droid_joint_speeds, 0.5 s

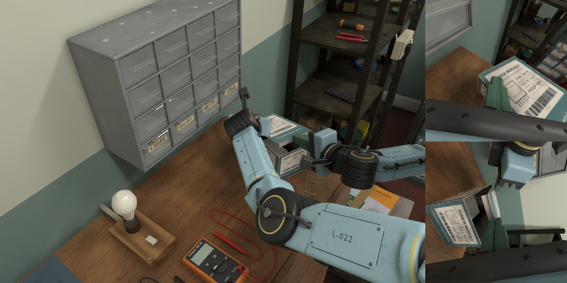R joints 14 20 -57 116 -51 -90 -16, 439 -149 971, 89 -38 -26, 24 -10 96, 0. L joints 53 -6 -53 49 -113 43 -38, 584 -158 952, 32 -75 -58, -92 -40 0, 0. Torso joints 376. Camera 144 516 1573, 51 -56 -65, -77 -63 -7

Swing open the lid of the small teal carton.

[0.21, -0.14, 0.39, 0.26, 0.71, -0.37, -0.54, 1.00, -0.02, 0.33, 0.09, 0.55, -0.06, 0.27, 0.25, 1.00, 0.000]
